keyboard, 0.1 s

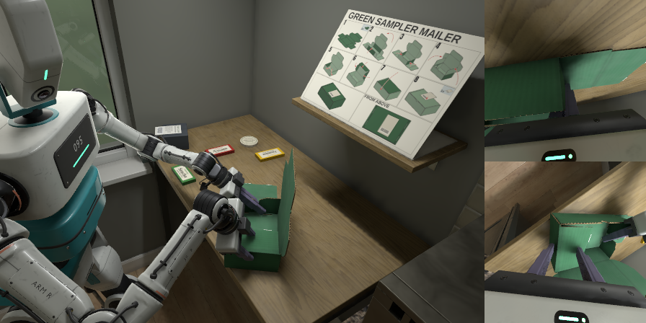R 34 693 614, 35 86 36, 9 -41 91, 58. L 81 755 827, 74 67 -7, 10 0 100, 2. Base. Camera 775, 1 56 83, 100 -2 0

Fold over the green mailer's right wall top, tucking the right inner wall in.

R> f4 w2 k6 x6 L> x2
